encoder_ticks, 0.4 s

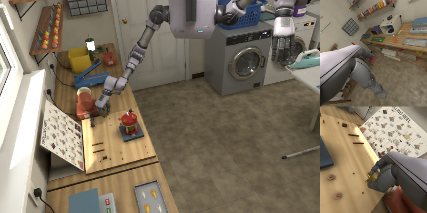R joints -4 31 85 12 -48 33, 458 -524 83, 3 -1 -100, 89 -45 3, 9, tips 14 28 124, 22 60 126, 5 44 67, -12 41 59, -27 38 54. L joints -23 142 75 -27 43 166, 592 425 635, 0 0 -100, -100 0 0, 96, tips 15 12 123, 26 -105 124, 5 -106 125, -16 -106 122, -40 -102 103. Torso joints 754. Base. Camera 1687 240 1127, -77 -24 -59, -24 97 -7
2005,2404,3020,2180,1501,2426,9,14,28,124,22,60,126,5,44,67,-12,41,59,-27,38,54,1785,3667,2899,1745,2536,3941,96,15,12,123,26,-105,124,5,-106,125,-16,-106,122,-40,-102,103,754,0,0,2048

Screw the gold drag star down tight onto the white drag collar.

2021,2357,3192,2165,1339,2375,0,16,35,123,21,51,123,5,44,67,-11,42,59,-27,38,54,1785,3667,2899,1745,2535,3941,96,15,12,123,26,-105,124,5,-106,125,-16,-106,122,-40,-102,103,754,0,0,2048
